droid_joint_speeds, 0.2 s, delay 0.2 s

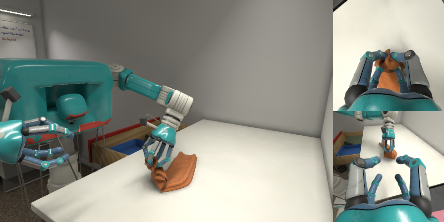R joints 29 63 -17 105 -52 58 -104, 463 -224 1008, 18 94 -28, 66 -33 -67, 50, tips 0 -32 123, 31 0 123, 0 31 123, -31 0 124. L joints 69 29 -54 74 94 -78 67, 508 26 877, -14 -50 -85, -94 -20 27, 11, tips 0 12 120, 10 0 119, 0 -12 120, -12 0 120. Torso joints 397. Base. Camera 899 -435 1177, -58 79 -21, 81 59 2

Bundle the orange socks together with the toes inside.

[0.00, 0.00, 0.00, 0.00, 0.00, 0.00, 0.00, 0.61, 0.000, 0.000, 0.000, 0.000, 0.000, 0.000, 0.000, 0.000, 0.000, 0.000, 0.000, 0.000, -0.12, 0.02, 0.09, -0.16, 0.12, 0.01, -0.28, 1.00, 0.000, 0.000, 0.000, 0.000, 0.000, 0.000, 0.000, 0.000, 0.000, 0.000, 0.000, 0.000, 0.000, 0.000, 0.000, 0.00]
